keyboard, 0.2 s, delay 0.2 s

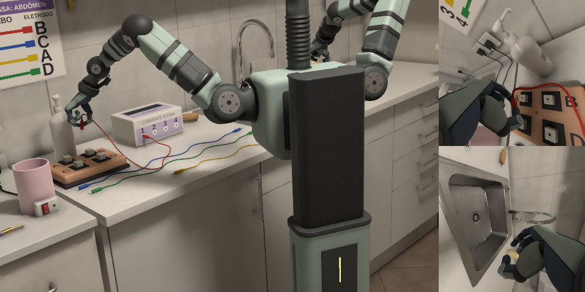R 345 391 1993, 38 81 45, -76 -1 65, 12, tips 14 22 91, 15 57 91, 5 36 62, -9 33 55. L -471 468 1624, 8 99 -6, 100 -8 0, 3, tips 14 -26 90, 16 -45 93, 5 -38 53, -8 -37 46. Base. Camera 614, -3 33 94, 100 8 0

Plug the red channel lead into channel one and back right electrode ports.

R> w1 L> d1 r4 s4 i4 x3 thumb 2 -2 -1 index 1 1 -2 ring 0 0 1
